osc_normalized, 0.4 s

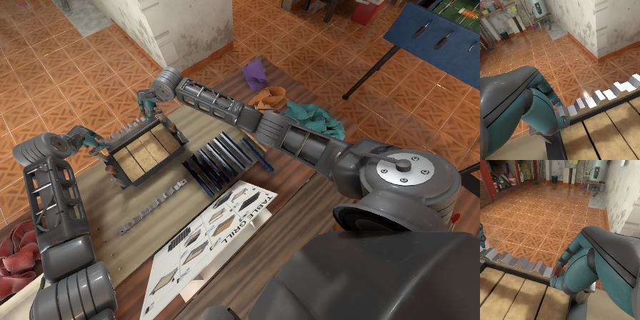R 749 -129 989, 6 50 -87, 99 -13 0, 6, tips 16 33 124, 17 61 125, 7 45 63, -10 43 56. L 773 49 990, -3 -25 -97, -99 12 0, 5, tips 16 -32 124, 16 -61 125, 7 -45 63, -10 -43 55. Base. Head -50 68. Camera 196 -44 1558, 24 -29 -93, -77 -64 0

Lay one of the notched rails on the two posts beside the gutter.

[-0.002, 0.002, -0.052, 0.000, 0.000, 0.000, 1.00, 0.000, 0.000, 0.000, 0.000, 0.000, 0.000, 0.000, 0.000, 0.000, 0.000, 0.000, 0.000, -0.002, -0.002, -0.055, 0.000, 0.000, 0.000, 1.00, 0.000, 0.000, 0.000, 0.000, 0.000, 0.000, 0.000, 0.000, 0.000, 0.000, 0.000, 0.000, 0.000, 0.000, 0.000, 0.000, 0.000]
